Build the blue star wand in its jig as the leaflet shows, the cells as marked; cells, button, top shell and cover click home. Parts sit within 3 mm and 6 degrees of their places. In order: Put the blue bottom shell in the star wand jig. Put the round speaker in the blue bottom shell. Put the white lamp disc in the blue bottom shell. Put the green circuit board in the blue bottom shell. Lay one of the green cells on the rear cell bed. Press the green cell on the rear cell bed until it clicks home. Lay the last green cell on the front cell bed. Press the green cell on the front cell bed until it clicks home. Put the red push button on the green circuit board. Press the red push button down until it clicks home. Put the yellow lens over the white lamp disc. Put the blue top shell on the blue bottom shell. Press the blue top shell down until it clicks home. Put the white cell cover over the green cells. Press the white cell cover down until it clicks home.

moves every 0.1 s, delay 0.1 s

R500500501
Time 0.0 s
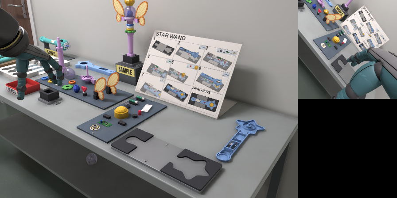C525 R440560396500600500550500586081t513490603i518589604m503590605e352511381

R500497501
R500491501e500491500
R501482501e500482500
R501473501e500475500
R501470501e500474501
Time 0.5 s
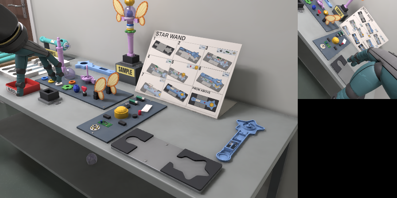C525 R440556396500600500550500586081t513490603i518589604m503590605e352505381

R500471501e500475501
R501474501e500476500
R501476501e500476500
R501477501e500476500
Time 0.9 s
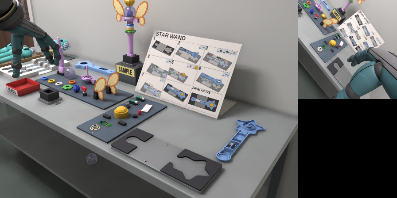C525 R440547396500600500550500586081t513490603i518589604m503590605e352499382

R500482501e500476499
hold
hold
hold
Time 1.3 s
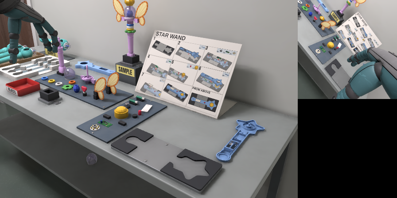C525 R440540396500600500550500586081t513490603i518589604m503590605e352490381

hold
hold
hold
B502498499
B506492498
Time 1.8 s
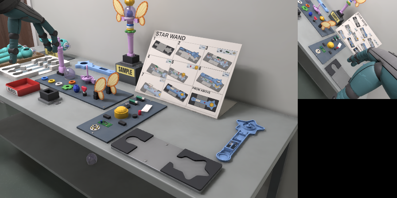C525 R440540396500600500550500586081t513490603i518589604m503590605e352490381

B513483496
B519474493
B525467490
B530460489
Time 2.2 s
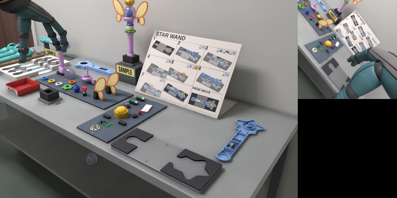C525 R450540396500600500552500586081t513490603i518589604m503590605e364490382

B535454488
B538449486
B540446485
B542444484
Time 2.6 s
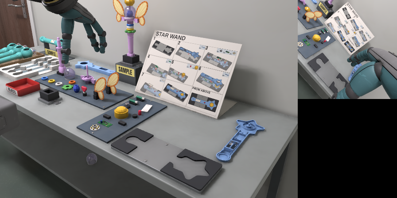C525 R474540394500600500555500584081t513490603i518589604m503590605e389490384

B542443484
B542444485
B540446486
B538449486
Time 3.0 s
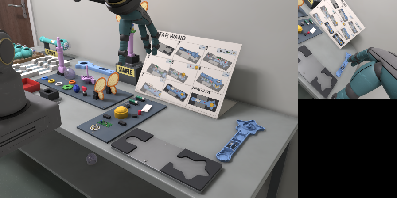C525 R503540391500600500559500581081t513490603i518589604m503590605e417490385

B534454487
B530460489
B525467491
B519475493
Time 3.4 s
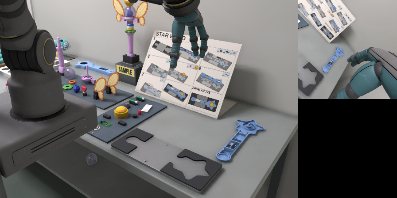C525 R523540388500600500561500579081t513490603i518589604m503590605e433490384

B513483495
B507491498
hold
hold
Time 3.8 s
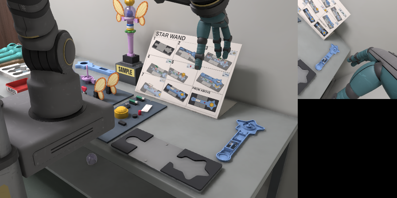C525 R533540386500600500562500578081t513490603i518589604m503590605e443490384

hold
hold
R507510509500506500500t500501500i500499500m500499500
R513520519500512500500t500506501i500494501m500493500
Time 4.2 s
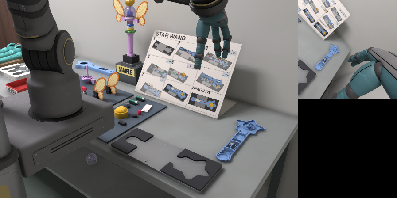C525 R532540386500600500562500578081t513490603i518589604m503590605e443490384

R521533530500519500500t500511501i500489501m500488500
R525539536500523500500t500513501i500487501m500488500
R528544539500526500500t500506500i500495500m500495500
R528545541499527500500t500504500i500496500m500495500
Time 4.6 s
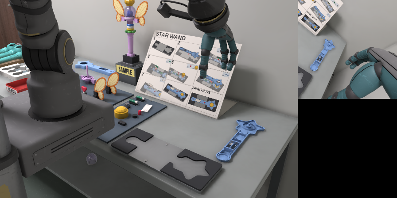C525 R540552397500600500579500561063t513502605i518576606m503577605e447487390

R529546541499528500500t500505500m500498500
R528545540499527499500t501518500i500489500m500493500
R526540536500525499500t500504500i500499500m500499500
R523535533500522499500t500496500
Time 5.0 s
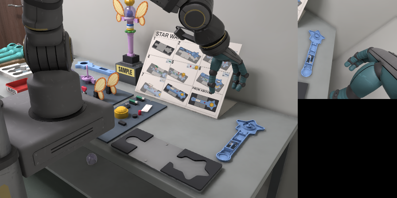C525 R550569411499600500595501531046t513512605i518570606m503573605e459486400

R521531529500520499500m500501500e532504529
R518527526499517499500e528507520
R516524523499514499500e526510509
R514522521500513499500e525512503
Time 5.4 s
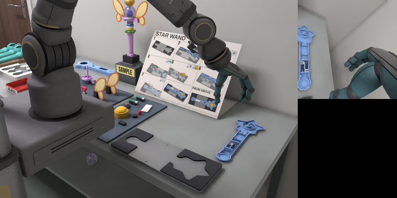C525 R557579420499600500600501509055t513506605i518573606m503574605e468487407

R516523521500515499500e527515503
R520530527500519499500e536524506
R525538534499523499500e546535507
R529543539500526499500e553547508
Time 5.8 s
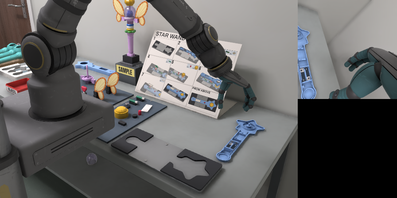C525 R562588428499600500600501491056t513505605i518573606m503573605e478493408

R530544540500527499500e553558510
R529544540500528499500e549567515
R526543538500526499500e541571522
R521536531500522499500e529563523
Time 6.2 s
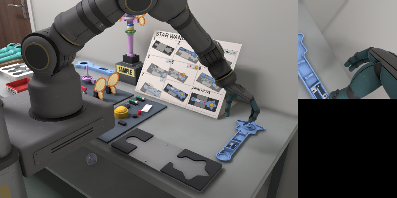C525 R574606444500600500590500456056t513505605i518573606m503573605e500519413

R515527522500516500500e517549520
R508514512500509500500
hold
hold
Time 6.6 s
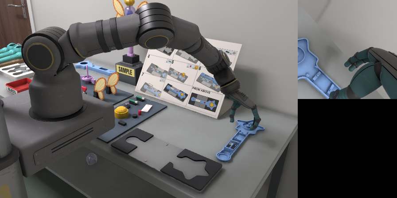C525 R579615451499600500580500440056t513505605i518573606m503573605e505532419

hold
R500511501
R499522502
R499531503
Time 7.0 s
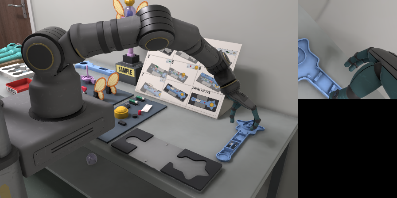C525 R579616451500600500580500440056t513505605i518573606m503573605e505532419

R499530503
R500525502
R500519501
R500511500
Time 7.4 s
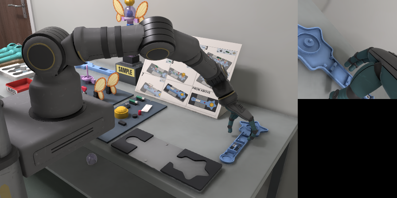C525 R579627452500600500580500440056t513505605i518573606m503573605e506540422

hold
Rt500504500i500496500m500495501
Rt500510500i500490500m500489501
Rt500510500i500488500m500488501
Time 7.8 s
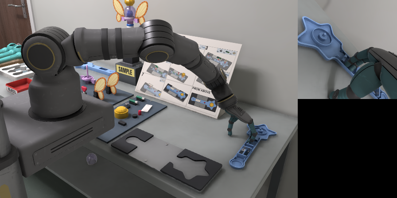C525 R580628452501600499580499440053t513507605i518572605m503572605e506541422

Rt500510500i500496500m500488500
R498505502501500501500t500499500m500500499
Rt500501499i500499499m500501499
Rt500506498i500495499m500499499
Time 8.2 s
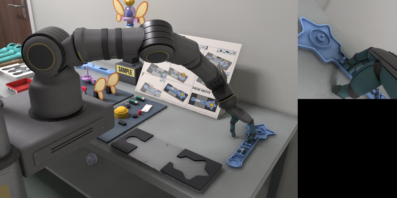C525 R580628452501600499580499440037t513516605i518565605m503565605e506541422

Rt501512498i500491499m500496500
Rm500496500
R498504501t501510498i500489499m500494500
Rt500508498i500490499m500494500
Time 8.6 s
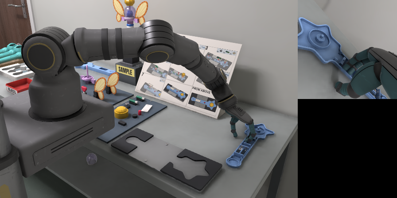C525 R580628452502600500580499440026t514524603i518562604m503562604e506541422

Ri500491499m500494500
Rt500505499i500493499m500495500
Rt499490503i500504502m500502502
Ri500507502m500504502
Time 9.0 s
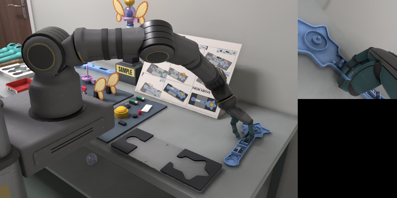C525 R580629452501600500580499440009t514532601i518552603m504554604e506541422

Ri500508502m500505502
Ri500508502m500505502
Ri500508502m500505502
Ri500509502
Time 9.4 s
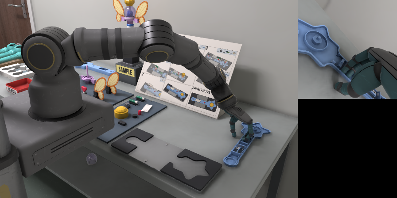C525 R579628452501600500580499440022t513521604i518555605m503556605e506540422

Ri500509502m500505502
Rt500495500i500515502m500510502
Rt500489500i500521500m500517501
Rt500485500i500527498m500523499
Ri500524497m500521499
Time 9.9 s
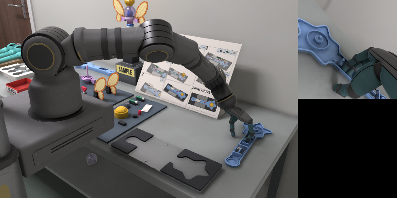C525 R579628452501600500580499440042t513514605i517569606m504568605e506540422

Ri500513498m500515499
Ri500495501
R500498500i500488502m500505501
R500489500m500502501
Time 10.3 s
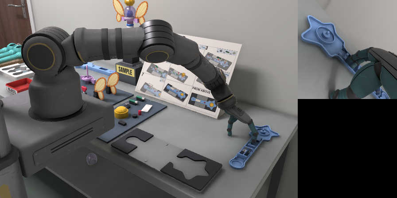C525 R579629452501600499580499440064t513505604i517582604m504582603e506540422

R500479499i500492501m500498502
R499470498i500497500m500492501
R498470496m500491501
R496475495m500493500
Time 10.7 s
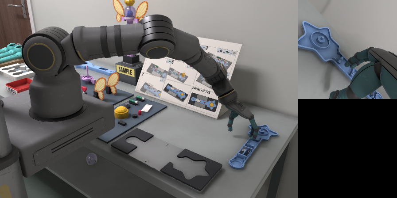C525 R579623452501600500580500440060t513505604i517573606m504581605e506536420

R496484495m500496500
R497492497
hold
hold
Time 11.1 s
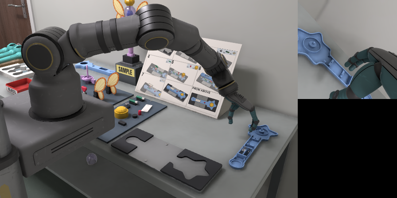C525 R578616450500600500580500440056t513505604i517573605m504574605e505531417

hold
R506500487
R511500474500501500500
R514500466
R513500470
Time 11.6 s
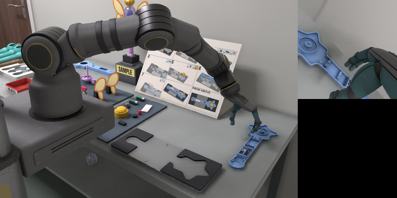C525 R580616445500600500579500439056t513505604i517573605m504574605e505531414

R508500481
R504500491
hold
hold
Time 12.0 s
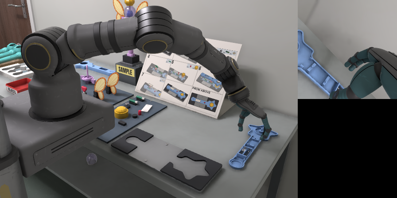C525 R583616438500600500579500439056t513505604i517573605m504574605e504531411

hold
R502510504
R504521506
R504529507
R503529505500501500500
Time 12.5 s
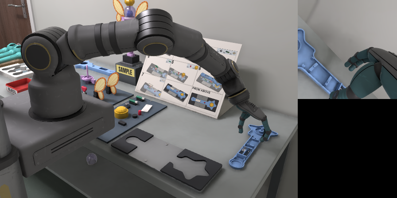C525 R584620439500600500579500439056t513505604i517573605m504574605e506536414

R502525503
R501519501
R500511500
hold
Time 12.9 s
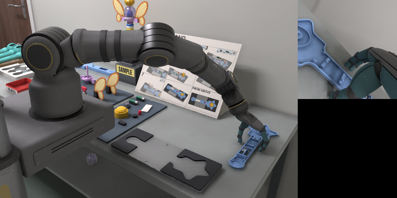C525 R585629440500600500579500438056t513505604i517573605m504574605e506542416

hold
Rt500503500i500497500m500497500
Rt500508500i500492500m500492500
Rt500512500i500488500m500488500
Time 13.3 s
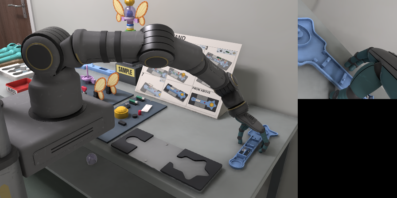C525 R585629440501600500579500438052t513506604i517570605m504572605e506542416

Rt500512500i500488500m500488500
Rt500511500i500495500m500493500
Rt500509500i500495500m500495500
Rt500499500i500499500m499500500
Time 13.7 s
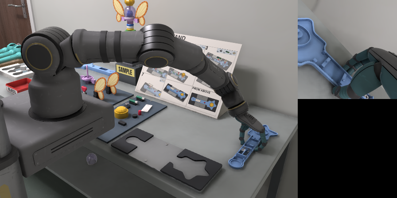C525 R585629440500600500579500438034t512515605i517562606m504561605e506542416

Rt501505499i500495499m500498499
Rt501511498i500492498m500497499
Rt501515497i500491498m500496499
hold
Rt501516497i500490498m500495499
Rm500494499
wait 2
R496490500499503500500
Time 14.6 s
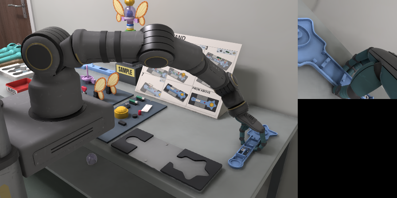C525 R585629440500600500579500438032t513515604i518559605m503559605e506542416

R491479499499508500500
R480472498500521500500
R468475496500534500500e497479505
R459478496500542500500
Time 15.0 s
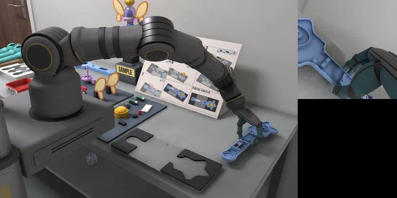C525 R580622439500600500568500426032t513515604i518559605m503559605e506537415

R456479496500544500500
R456480496500545501500
R456480495500545501500
R457480495500545501500
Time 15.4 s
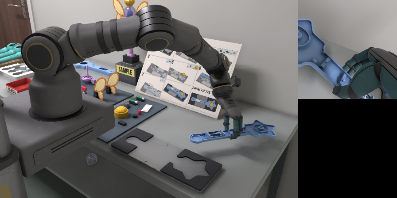C525 R564615438501600500519500402032t513515604i518559605m503559605e505531417

R457480495500545501500
R457480496500545501500
R458481496499543501500e495486490
R465484497499535501500e491473504
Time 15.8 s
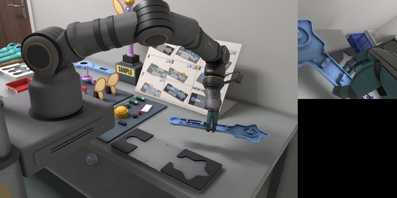C525 R549608437501600501464501407032t513515604i518559605m503559605e504528414

R474488497499526501500e488466518
R486492499500516500500e490474518
Re495488510
hold
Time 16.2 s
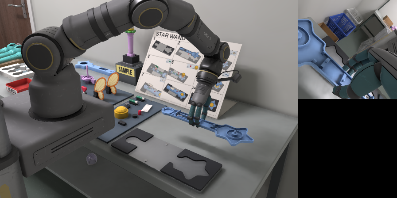C525 R540604436501600499437500422032t513515604i518559605m503559605e500517418

hold
hold
B499501500
B492505500
B480513500
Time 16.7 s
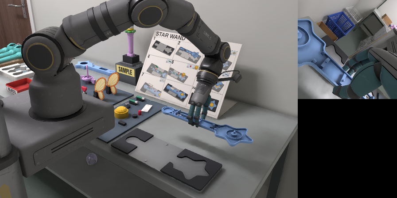C525 R540604436500600500437500422032t513515604i518559605m503559605e499517418

B467523500
B459529500
B456531500
B459528500
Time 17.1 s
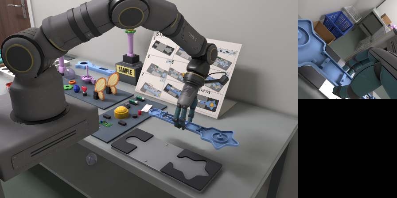C525 R526604432500600500437500422032t513515604i518559605m503559605e486517414

B468521500
B482512500
hold
hold
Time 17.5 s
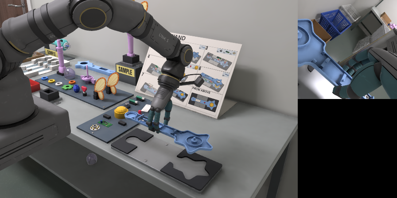C525 R510604426501600500437500422032t513515604i518559605m503559605e471518409

hold
hold
hold
hold
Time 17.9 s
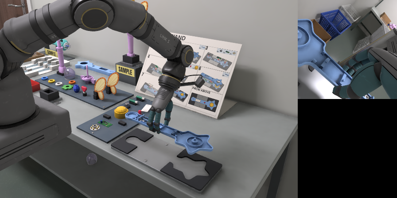C525 R511604427501600500437500422032t513515604i518559605m503559605e471517409

hold
R501500499
R503499498 B500503500
R505499496 B500506500
R507499495 B500510500
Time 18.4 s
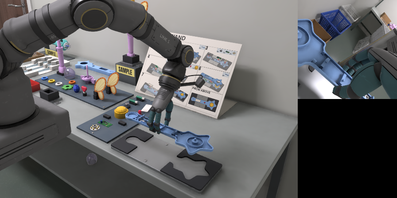C525 R511604427500600500437500422032t513515604i518559605m503559605e471518409

R509500493 B500512500
R511500491 B500514500
R513500490 B500514500
R513499490 B500514500
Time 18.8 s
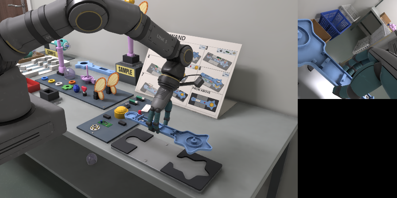C525 R511604427500600500437500422032t513515604i518559605m503559605e467520413

R512499491 B500514500
R511500492 B500512500
R509500494 B500510500
R507500495 B500507500
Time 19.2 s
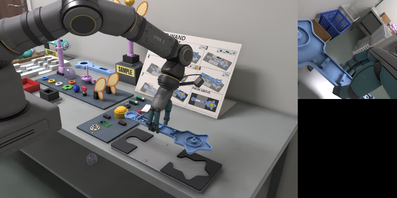C525 R511604427500600500437500422032t513515604i518559605m503559605e464522416

hold
hold
hold
hold
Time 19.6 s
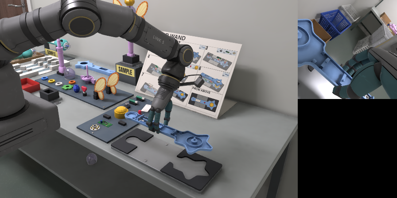C525 R511604427500600500437500422032t513515604i518559605m503559605e463523416

R500499500
Ri499490498m501494498
hold
hold
R499513501e504510498
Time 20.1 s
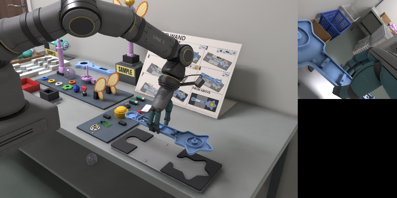C525 R511604427501600500437500422031t513515604i517559605m504559605e463522416

R499527502499500499500e506519497
R499540503
R499544503499500499500
R499540503
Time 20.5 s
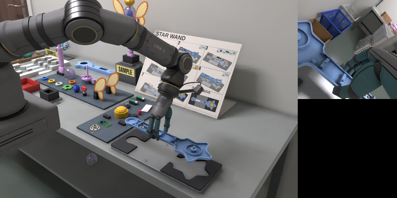C525 R511612427501600499437500422031t513515604i517559605m504559605e465528415

R499531501
R500520501500500499500
R500513500
R500507500
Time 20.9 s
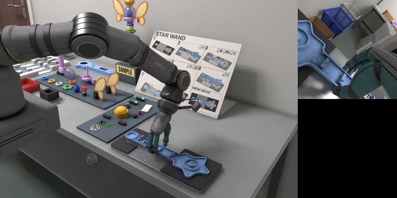C525 R511625428502600498437500422031t513515604i517559605m504559605e467537418

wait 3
Rt501508499i500495499m500497499
Rt500501500i500499500m500499500
Rt500499500i500501500m500501500
Rt500499500i500502500m500502500
Rt500499500i500503500m500503500
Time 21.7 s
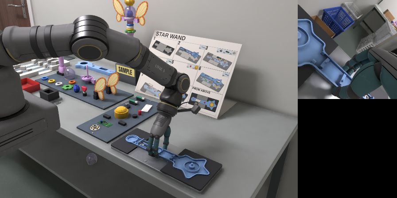C525 R511626428502600498437500422035t513513605i518560606m504561605e467537418

Rt500498500i500503500m500503500
Rt500494500i500511500m500509500
Rt500495500i500511500m500509500
Rt500498500i500510499m499508500
Ri500502500m499505500
